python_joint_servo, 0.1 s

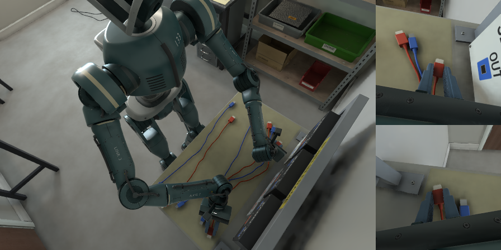R joints 61 27 -94 76 31 -92 -52, 531 -269 27, 29 -62 -73, -92 -40 -2, 20. L joints 50 6 -68 54 12 -106 -54, 533 197 30, 10 70 -71, 99 -12 1, 20. Torso joints 469. Base. Camera 542 -296 945, -37 30 -88, 74 67 -8
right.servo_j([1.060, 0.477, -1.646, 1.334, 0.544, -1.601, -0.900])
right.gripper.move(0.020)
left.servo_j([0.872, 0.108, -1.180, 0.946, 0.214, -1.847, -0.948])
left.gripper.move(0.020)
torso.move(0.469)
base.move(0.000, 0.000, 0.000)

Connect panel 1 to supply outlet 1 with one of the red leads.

right.servo_j([1.089, 0.535, -1.662, 1.497, 0.524, -1.644, -0.924])
right.gripper.move(0.010)
left.servo_j([0.852, 0.180, -1.206, 1.153, 0.208, -1.912, -0.985])
left.gripper.move(0.010)
